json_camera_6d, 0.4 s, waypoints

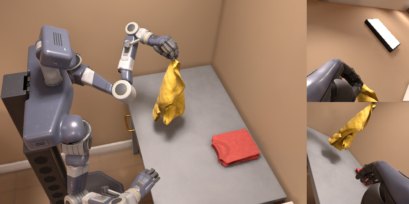R -30 341 1296, 24 31 92, 46 -87 17, 59, tips 15 10 124, 21 84 126, 4 84 125, -13 84 121, -28 87 110. L 82 -192 1359, 62 78 12, -49 26 83, 0, tips 15 -52 120, 20 -57 125, 3 -57 125, -13 -52 122, -27 -55 109. Base. Camera 2180, 0 -68 -73
{"right": {"position": [-0.030, 0.341, 1.296], "rotation": [-0.855, -0.380, 0.353, 0.459, -0.871, 0.174], "gripper": 0.059, "thumb": [0.015, 0.010, 0.124], "index": [0.021, 0.084, 0.126], "middle": [0.004, 0.084, 0.125], "ring": [-0.013, 0.084, 0.121], "little": [-0.028, 0.087, 0.110]}, "left": {"position": [0.082, -0.192, 1.359], "rotation": [-0.619, 0.571, -0.539, -0.486, 0.261, 0.834], "gripper": 0.000, "thumb": [0.015, -0.052, 0.120], "index": [0.020, -0.057, 0.125], "middle": [0.003, -0.057, 0.125], "ring": [-0.013, -0.052, 0.122], "little": [-0.027, -0.055, 0.109]}, "base": [0.000, 0.000, 0.000]}

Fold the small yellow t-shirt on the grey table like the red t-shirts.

{"right": {"position": [-0.030, 0.341, 1.296], "rotation": [-0.855, -0.380, 0.353, 0.458, -0.872, 0.173], "gripper": 0.059, "thumb": [0.015, 0.010, 0.124], "index": [0.021, 0.084, 0.126], "middle": [0.004, 0.085, 0.125], "ring": [-0.013, 0.085, 0.121], "little": [-0.028, 0.087, 0.110]}, "left": {"position": [0.082, -0.192, 1.359], "rotation": [-0.619, 0.571, -0.539, -0.486, 0.261, 0.834], "gripper": 0.000, "thumb": [0.018, -0.067, 0.111], "index": [0.020, -0.042, 0.119], "middle": [0.004, -0.050, 0.121], "ring": [-0.013, -0.052, 0.122], "little": [-0.027, -0.055, 0.109]}, "base": [0.000, 0.000, 0.000]}
